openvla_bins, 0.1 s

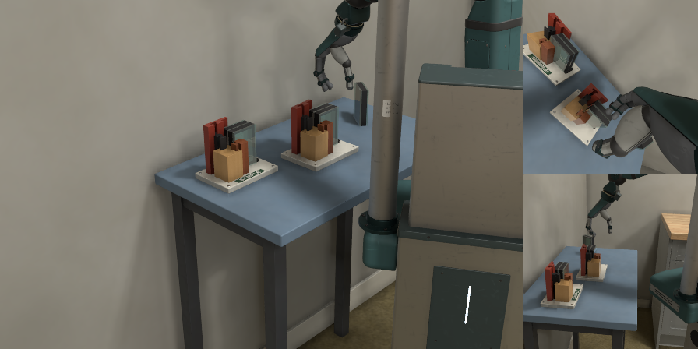R 178 -211 1763, 26 91 33, -68 -7 73, 53, tips 15 13 124, 24 81 126, 7 81 125. Base. Camera 781, -2 -90 -44

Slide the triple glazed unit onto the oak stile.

done
